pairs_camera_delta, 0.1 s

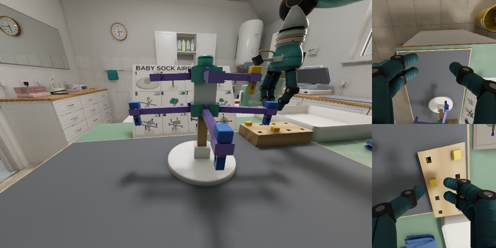R 263 -62 369, 1 94 34, 0 -34 94, 28, tips 0 -23 145, 12 22 146, -12 22 147. L -420 -153 129, 0 94 35, -6 -35 94, 46, tips 0 32 145, 12 -31 147, -12 -31 146. Base. Head -9 20. Camera 211, 0 -94 -34

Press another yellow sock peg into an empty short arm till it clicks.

R: position x=+19 y=+19 z=+7 rotation rx=+0.1 ry=-7.2 rz=-2.6 thumb thumb_x=+0 thumb_y=+0 thumb_z=+0 index index_x=+0 index_y=+1 index_z=+0 middle middle_x=+0 middle_y=+0 middle_z=+0 | L: position x=+0 y=+0 z=+0 thumb thumb_x=+0 thumb_y=+1 thumb_z=+0 index index_x=+0 index_y=+0 index_z=+0 middle middle_x=+0 middle_y=+0 middle_z=+0
